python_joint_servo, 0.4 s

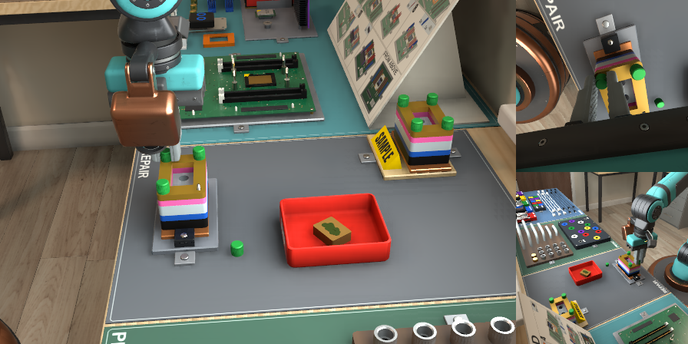R joints -35 -6 119 0 66 104, 479 290 81, 0 0 -100, 94 35 0, 14. Camera 851 -328 506, -31 78 -55, 94 35 -3
arm.servo_j([-0.605, -0.098, 2.085, 0.004, 1.152, 1.820])
arm.gripper.move(0.014)

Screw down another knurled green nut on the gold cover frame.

arm.servo_j([-0.606, -0.098, 2.083, 0.003, 1.156, 1.834])
arm.gripper.move(0.027)
